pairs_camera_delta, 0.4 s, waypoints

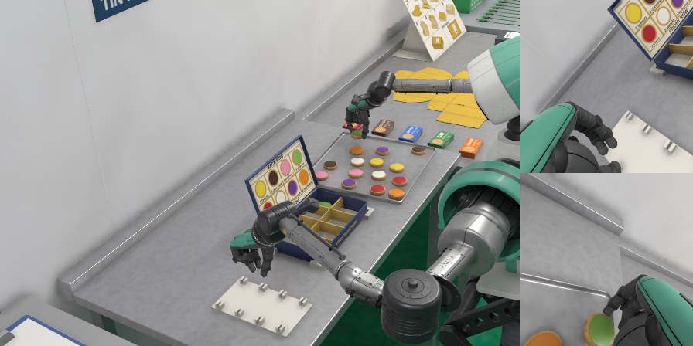R 315 -132 2265, 7 86 51, -58 -38 72, 25, tips 15 18 125, 15 73 125, 6 44 68, -10 41 61, -21 39 55. L -1 210 1549, 7 86 51, 60 37 -71, 14, tips 15 -32 124, 23 -62 126, 7 -61 125, -10 -40 66, -21 -39 59. Base. Camera 1089, -7 -86 -50

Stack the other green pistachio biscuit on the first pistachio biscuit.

R: position x=-28 y=+25 z=-94 rotation rx=+0.2 ry=+3.7 rz=+2.4 grip=-15 thumb thumb_x=+0 thumb_y=+5 thumb_z=+0 index index_x=+0 index_y=-5 index_z=-1 middle middle_x=+0 middle_y=+0 middle_z=-1 ring ring_x=+0 ring_y=+0 ring_z=-1 little little_x=+0 little_y=+0 little_z=-1 | L: position x=+0 y=+0 z=+0 grip=-1 thumb thumb_x=+0 thumb_y=+0 thumb_z=+0 index index_x=+0 index_y=+0 index_z=+0 middle middle_x=+0 middle_y=+0 middle_z=+0 ring ring_x=+0 ring_y=+0 ring_z=+0 little little_x=+0 little_y=+0 little_z=+0 | base forward=+0 left=+0 turn_left=+0.0
